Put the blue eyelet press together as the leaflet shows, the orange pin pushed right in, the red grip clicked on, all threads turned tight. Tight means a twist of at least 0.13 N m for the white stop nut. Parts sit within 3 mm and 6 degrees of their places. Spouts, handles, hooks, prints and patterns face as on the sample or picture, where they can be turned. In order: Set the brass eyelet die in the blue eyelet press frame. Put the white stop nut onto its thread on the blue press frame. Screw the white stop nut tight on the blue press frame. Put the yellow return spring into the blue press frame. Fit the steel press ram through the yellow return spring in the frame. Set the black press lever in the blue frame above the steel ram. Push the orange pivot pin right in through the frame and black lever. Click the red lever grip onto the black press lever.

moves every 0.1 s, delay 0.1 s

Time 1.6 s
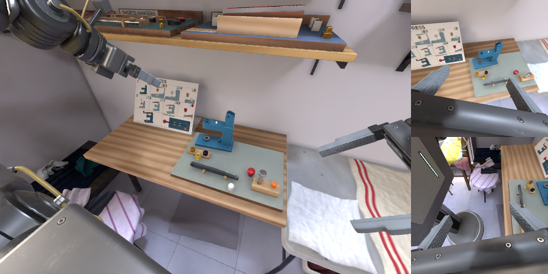C541 R548556286427567514512492599110e644541244 L456545366544566561576509435110e370512304 E528541

hold
R500498500 L500498500
R500494500e500494500 L500494500e500494500
R500487500e500487500 L500487500e500487500
R500480499e500480500 L500479499e500479500
R500474499e500475500 L500474499e500475499
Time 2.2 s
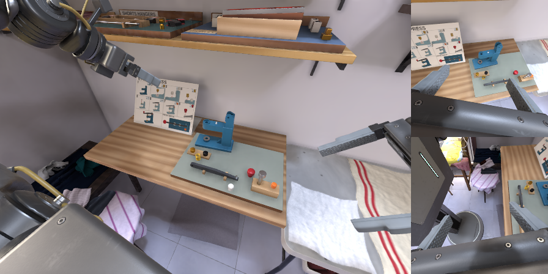C541 R548555286427567514512492599110e644541244 L456545366544566561576509435110e370512303 E528541

R500470499e499472500 L500470499e501472498
R500472500e499473500 L500472500e501474499
R500475500e500475500 L500474500e500476500
R500477500e500476500 L500477500e500477501
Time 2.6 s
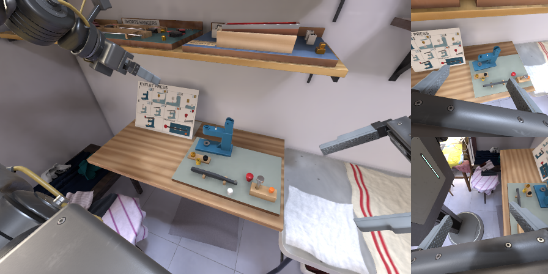C541 R548554286427567514512492599110e644540244 L456543366544566561576509435110e370511303 E528541

R500476500e500476500 L500477500e500476500
R500475500e500476500 L500476500e500475500
R500475500e500476500 L500475500e500475500
R500476500e500476500 L500475500e500476500
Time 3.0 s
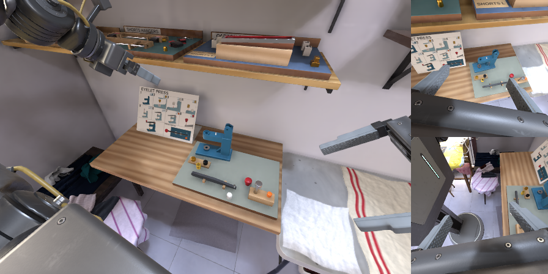C541 R548554286427567514512492599110e644540244 L456544366544566561576509435110e370511303 E528541

R500477500e500477500 L500477500e500477500
R500476500e500477500 L500476500e500477500
R500477500e500478500 L500478500e500477500
R500478500e500478500 L500478500e500477500
